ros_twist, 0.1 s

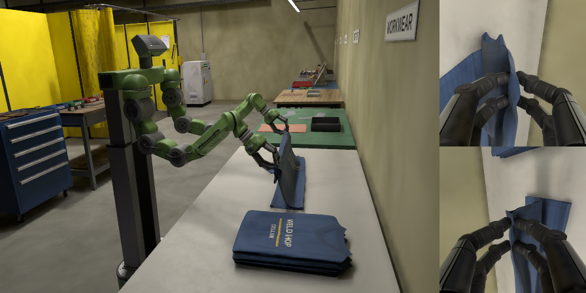R 724 -289 991, 71 1 -70, -70 0 -71, 0, tips 19 -8 147, 18 8 148, -18 7 148, -18 -8 148. L 720 299 988, 71 0 -70, 70 0 71, 1, tips 19 9 145, 18 -8 144, -18 -10 145, -18 9 145. Base. Camera 869 -1580 1448, -27 92 -28, 96 27 -5

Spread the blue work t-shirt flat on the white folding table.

right_twist: {linear: {x: -0.078, y: -0.004, z: -0.056}, angular: {x: 0.00, y: 0.00, z: 0.00}}
right_gripper: {position: 0.000}
right_thumb: {thumb_x: 0.000, thumb_y: 0.000, thumb_z: 0.000}
right_index: {index_x: 0.000, index_y: 0.000, index_z: 0.000}
right_middle: {middle_x: 0.000, middle_y: 0.000, middle_z: 0.000}
right_ring: {ring_x: 0.000, ring_y: 0.000, ring_z: 0.000}
left_twist: {linear: {x: -0.077, y: -0.001, z: -0.062}, angular: {x: 0.00, y: 0.00, z: 0.00}}
left_gripper: {position: 0.000}
left_thumb: {thumb_x: 0.000, thumb_y: 0.000, thumb_z: 0.000}
left_index: {index_x: 0.000, index_y: 0.000, index_z: 0.000}
left_middle: {middle_x: 0.000, middle_y: 0.000, middle_z: 0.000}
left_ring: {ring_x: 0.000, ring_y: 0.000, ring_z: 0.000}
cmd_vel: {linear: {x: 0.000, y: 0.000}, angular: {z: 0.00}}
